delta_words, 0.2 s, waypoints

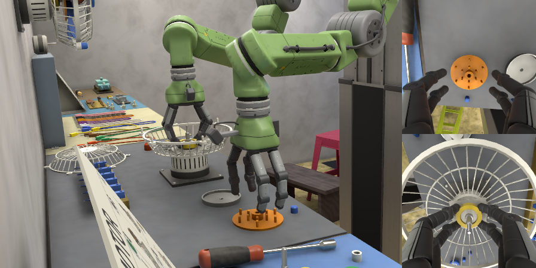R -50 263 1108, 0 100 -1, -97 0 -24, 31, tips 19 -23 146, 18 24 146, -18 24 146, -18 -24 146. L 82 303 811, -1 100 0, -38 0 92, 83, tips 19 50 147, 18 -49 147, -18 -49 147, -18 49 146. Base. Camera 355, -1 22 98, 100 7 0

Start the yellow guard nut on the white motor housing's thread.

R down 1 ccw 13 open 1t500499500i500501500m500501500r500499500 L right 0 open 1t500500500i500500500m500500500r500500500 B500500500
